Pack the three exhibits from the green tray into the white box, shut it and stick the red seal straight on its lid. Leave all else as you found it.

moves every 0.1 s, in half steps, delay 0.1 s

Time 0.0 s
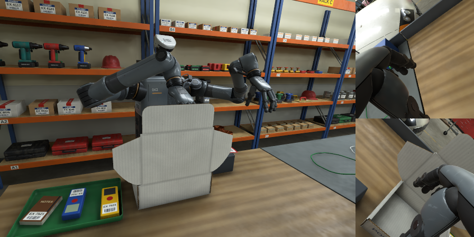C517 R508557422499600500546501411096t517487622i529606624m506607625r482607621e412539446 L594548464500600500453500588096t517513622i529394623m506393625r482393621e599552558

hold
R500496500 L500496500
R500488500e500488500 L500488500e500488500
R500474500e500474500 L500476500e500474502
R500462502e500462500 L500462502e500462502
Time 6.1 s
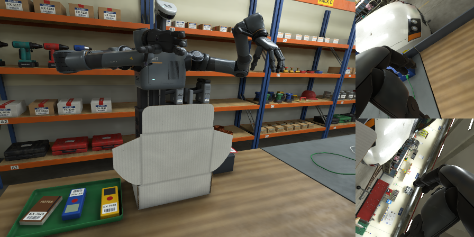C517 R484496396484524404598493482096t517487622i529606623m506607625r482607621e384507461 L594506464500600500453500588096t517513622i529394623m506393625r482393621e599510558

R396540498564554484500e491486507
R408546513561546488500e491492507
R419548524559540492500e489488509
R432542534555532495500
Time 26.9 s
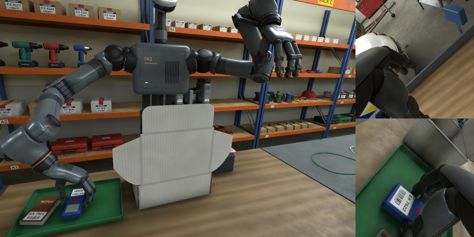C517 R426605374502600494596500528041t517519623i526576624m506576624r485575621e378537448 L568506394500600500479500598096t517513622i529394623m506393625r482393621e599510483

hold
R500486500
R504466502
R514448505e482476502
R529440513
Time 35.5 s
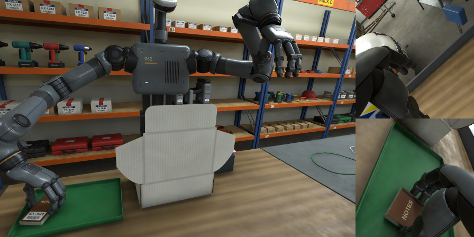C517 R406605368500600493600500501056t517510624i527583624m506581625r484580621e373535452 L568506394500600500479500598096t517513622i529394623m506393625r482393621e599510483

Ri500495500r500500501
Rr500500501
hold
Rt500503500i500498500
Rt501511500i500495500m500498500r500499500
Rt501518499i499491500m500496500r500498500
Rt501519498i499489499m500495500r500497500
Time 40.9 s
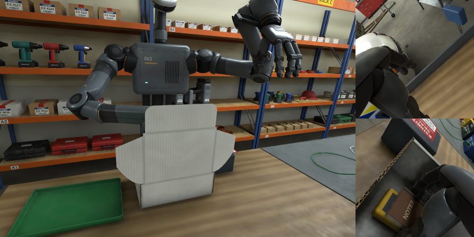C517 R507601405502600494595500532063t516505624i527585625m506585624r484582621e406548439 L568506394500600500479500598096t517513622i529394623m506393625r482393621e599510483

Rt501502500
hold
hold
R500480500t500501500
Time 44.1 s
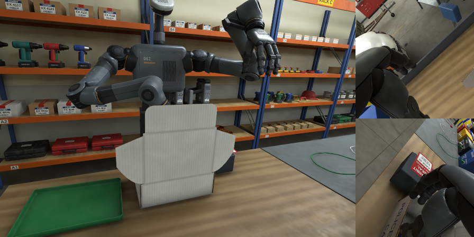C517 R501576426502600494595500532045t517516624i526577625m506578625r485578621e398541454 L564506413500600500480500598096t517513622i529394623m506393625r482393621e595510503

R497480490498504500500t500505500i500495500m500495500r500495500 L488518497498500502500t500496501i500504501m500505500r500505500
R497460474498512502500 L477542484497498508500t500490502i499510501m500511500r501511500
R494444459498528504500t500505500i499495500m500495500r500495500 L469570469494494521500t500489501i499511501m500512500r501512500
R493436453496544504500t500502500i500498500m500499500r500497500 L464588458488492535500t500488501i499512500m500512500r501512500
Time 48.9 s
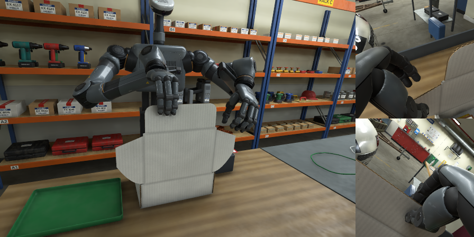C517 R496534379513591461529459414000t517537624i524552624m506553624r487554622e407540450 L544547394456588485468500595040t517481623i526425625m506425624r485424621e585539505

hold
hold
hold
hold
R494502516486500495500
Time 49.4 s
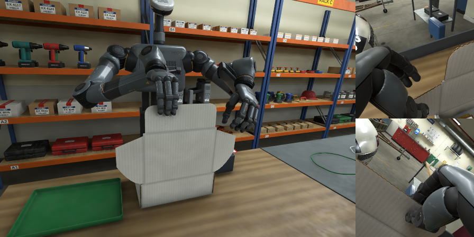C517 R496534379513591461529459414000t517538623i524552625m506553624r487554621e407540450 L544547394456588485468500595040t517481623i526425625m506425624r485424621e585539505

R489506531475500491500e463528530
R484510541469502491500e456534540
R484516541465502488500
R486524539461500488500
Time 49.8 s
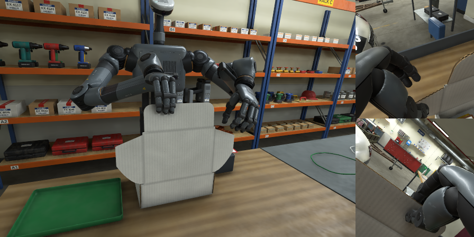C517 R494535384517584448526445420000t517538623i524552625m506553624r487554621e401544455 L544547394456588485468500595040t517481623i526425625m506425624r485424621e585539505

R486530537459500488500
R489540533461500488500
R489548527465500488500
R492554521469500491500e479526550
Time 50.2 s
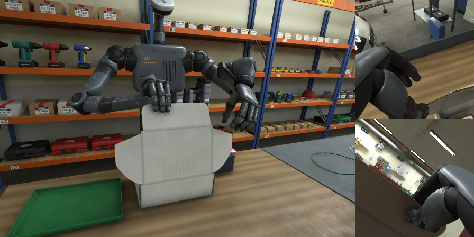C517 R491537392525563427520422440000t517538623i524553625m506553625r487555621e393553468 L544546395456588485468500595040t517481623i526425625m506425624r485424621e585539505

R494558516473500491500t503517494i499488495m500491496e482518538
R497560508477500494500e489512527
R498552502484500494500t502513496i499491496m500493497r500497499
R501520492500500500500t501505498i500497499m500498499r500501500
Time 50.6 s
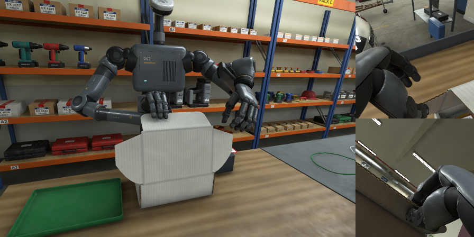C517 R490545396528544415514410459000t517539623i524553625m506553625r487553621e389558477 L544546395456588485468500595040t517481623i526425625m506425624r485424621e585539505

R504488484516500506500t500501499i500501500m500501500r500502501
R506470480525500507500t500500499i500502500m500502500r500503500
R504464480527500507500t500500499i500502500m500503500r500503500
R504460482525500509500t500499500i500503500m500503500r500504500
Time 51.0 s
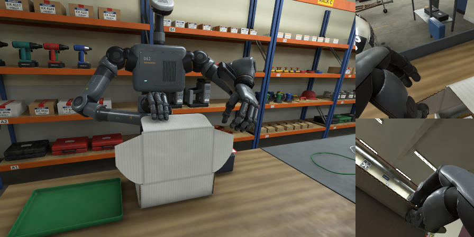C517 R490544394528550418516413453001t517537623i524555625m506555625r487555621e391558476 L544546395456588485468500595040t517481623i526425625m506425624r485424621e585539505

R505454486525500509500t500495500i501507500m500507500r499506500
R504448496523500506500t500488501i501512500m500511500r499509500e518474456
R498446504521500506500t500483501i501515500m500513500r499513500
R484456502520498504500t500485501i501514500m500513500
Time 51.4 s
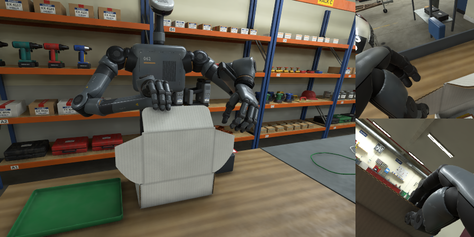C517 R491535392524565428521424438012t517533623i525562625m506562625r486561621e394554468 L544547394456588485468500595040t517481623i526425625m506425624r485424621e585539505

R468470495522496498500t500491500r499510500
R448486479533490491500
R433498465546486486500i500501500
R428506455554486483500e448456495
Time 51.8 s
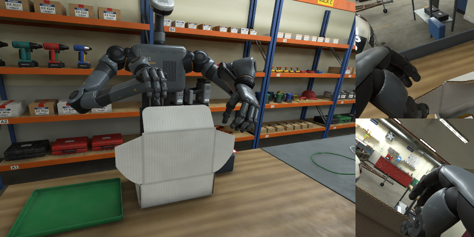C517 R485529391527577443523437426039t517519624i526575625m506574625r485574621e391549464 L544547394456588485468500595040t517481623i526425625m506425624r485424621e585539505

R432514451558486484500
R443522446560488486500
R455534443559490488500
R464548440555492491500
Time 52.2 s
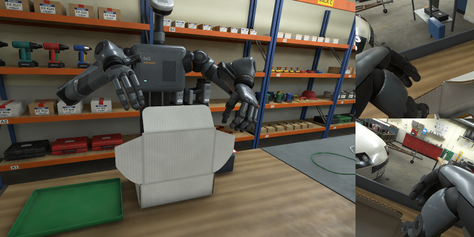C517 R471532381540590482526470408040t517519624i526575625m506575625r485575621e382540462 L544546394456588485468500595040t517481623i526425625m506425624r485424621e585539505

R470558439545494494500
R481554450526498497500
R489544467510500499500
R495524487
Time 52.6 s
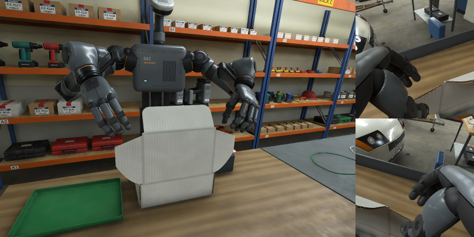C517 R465543370544589513530499405040t517519624i526575625m506575625r485575621e387535455 L544547394456588485468500595040t517481623i526425625m506425624r485424621e585539505

R498506498
R500500502
hold
R502504500t500504500i500496500m500497500r500497500 L498502498500502500500t500497500i500503500m500502500r500503500
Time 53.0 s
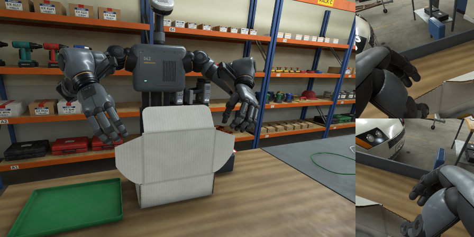C517 R464546368544589514530500405040t517519624i526575625m506575625r485575621e388535455 L544546395456588485468500595040t517481623i526425625m506425624r485424621e585539505

R508512503t500506500i499493500m500494500r500495500 L495512491498504500500t500495500i500505500m500505500r500505500
R514522505498498500500 L491522487498506498500r500505500
R517526508t500505500i499494500m500494500r500495500 L491526487t500496500i500505500m500505500r500505500
R516526506t500500499i500498500m500499500r500495500 L489524487498504500500t500496500i500505500m500505500r500505500
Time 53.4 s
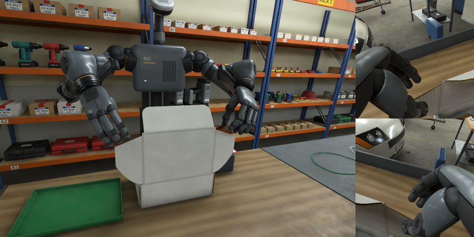C517 R465548368544589513530499405030t517524624i526570625m506570625r485571621e388536456 L543549393456589486471501596032t517478623i526429625m506429624r485428621e584540504

R514524505t500505499i500495499m500498499 L489524491
R512524505t500501500i500499500m500498500r500498500 L488524495t500500499i500501500m500499500
R512522505500498500500t500503500i500497499m500498500 L488522499t500495499i500503499m500501500r500501500
R510520503t501508498i500495498m500496499 L490518499t500499500i500501500
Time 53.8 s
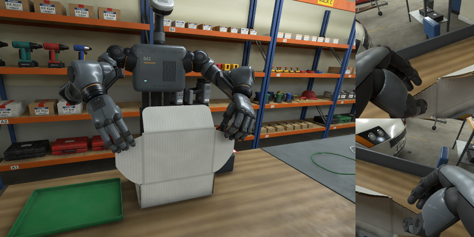C517 R469554369544589513530499405022t517527623i525565625m506567624r486566621e389539457 L541554391456588486473502596024t517474623i525434625m506433624r486433621e582542503

R506512501t500500501i500501500m500499500 L494512499t500498500i500502500m500501500
Rt500499501 Lt501492498i500505499m500503499
R500500500t499496501 L500500500t500500501i500499500m500501500
Rt500501500i500498500m500498500r500497500 Lt500498500i500501500r500505500
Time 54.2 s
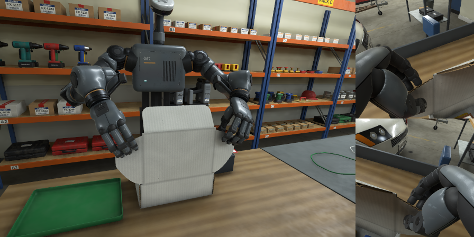C517 R470557370544589514531499405019t517529623i525565624m506565624r486566621e390540457 L539557390456589486473502596020t517471623i525436624m506433624r486433621e581543504

Rt500505500i500495500m500495500r500495500 Lt499503502m500501501r500502500
Lt500497500i500503500m500504500r500505500
Rt500505500i500495500m500495500r500495500 Li500504500m500505500r500505500
Rt500505500i500495500m500495500r500495500 Lt500495500i500504500m500505500
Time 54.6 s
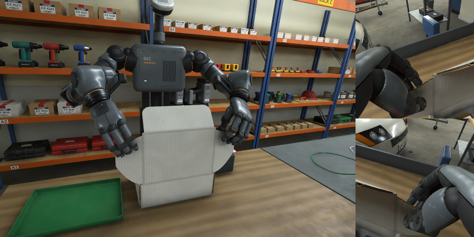C517 R470557370544589514531499405014t517531624i525562625m506561625r486562621e390540457 L539557390456589486473502596018t517471624i525437624m506436625r486436621e581543504

Rt500504500i500495500m500495500r500495500 Lt500496500i500504500m500505500r500506500
Rt500504500i499495500m500495500r500495500 Lt500497500i500504500m500505500r500506500
Rt500505500i499494500m500495500r500495500 Lt500496500i500504500m500505500r500506500
Rt500505500m500495500r500495500 Lt500496500i500504500m500505500r500505500
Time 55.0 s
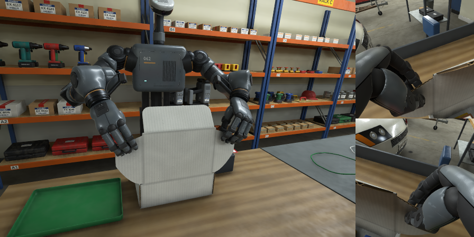C517 R470557370544589514531499405003t517536624i524556625m506556625r487557621e390540457 L539557390456589486473502596007t517466623i524442624m506442625r487443621e581543504

Rt500503499i500498499m500499499r501494500 Lt500496500i500504500m500505500
Rt501510496i500495497m500498498 Lt500501500i500504500m500504500
Rt502518493i499491496m500496497r500497499 Lt501493498i500503499m500501499r500502499
Rt502520492i499490496r500496498 Lt501485495i500506497m500502498r500503499
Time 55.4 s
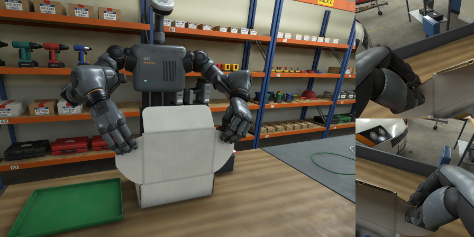C517 R470557370544589514531499405000t517537624i524554625m506554624r487552622e390540457 L539557390456589486473502596001t517464624i524446625m506447625r487448622e581543504

Rt502520492m500495498 Lt502480492i499508496m500503497r500503498
Ri499490496
Lt502482493i499510496m500506498r500504498
Lr500503499
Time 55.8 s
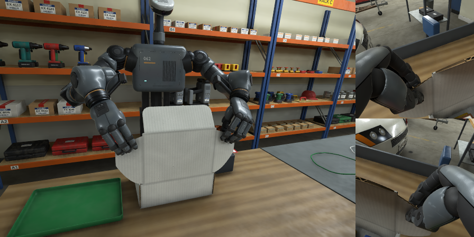C517 R470557370544589514531499405000t517539623i524553624m506553624r487552621e390540457 L539557390456589486473502596000t517461623i524446624m506447624r487448621e581543504

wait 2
R497500506504514500500 L497500506506482501500
R497500510510528501500 L497500514510464503500
R497500514512534503500 L494500516512458505500
R496500516514536501500 L493500513513460507500
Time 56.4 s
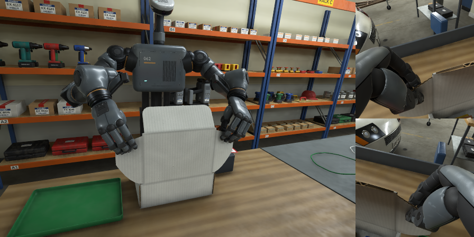C517 R470557371545588512522502402000t517539623i524553624m506553624r487552622e390541458 L539557392457589483461498592000t517461623i524447624m506447625r487448621e580544503

R498500516518540500500 L493500513515460512500
R500500516522544498500 L491500513517458516500
R504500517525546494500 L489500511516454518500e478510480
R506502519525548492500 L487500511516452520500
